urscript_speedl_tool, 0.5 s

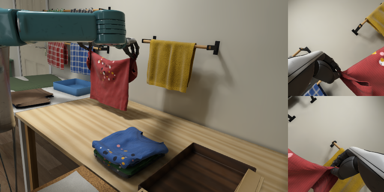R -46 99 1055, 34 78 52, 43 -62 65, 0, tips 16 43 123, 23 53 125, 4 52 124. L -343 100 1294, 45 78 42, -57 62 -54, 0, tips 15 -44 122, 22 -58 125, 4 -56 124. Base. Camera 462, 2 28 96, 100 -8 0

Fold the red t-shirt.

speedl(in_tool([-0.002, -0.041, 0.060, 0.08, 0.00, 0.00]), a=5) # right
rq_move(254) # right
set_thumb([0.000, 0.000, 0.000]) # right
set_index([0.000, 0.000, 0.000]) # right
set_middle([0.000, 0.000, 0.000]) # right
speedl(in_tool([-0.002, 0.041, 0.060, -0.09, -0.01, 0.01]), a=5) # left
rq_move(255) # left
set_thumb([0.000, 0.000, 0.000]) # left
set_index([0.000, 0.000, 0.000]) # left
set_middle([0.000, 0.000, 0.000]) # left
set_base([0.000, 0.000, 0.000])
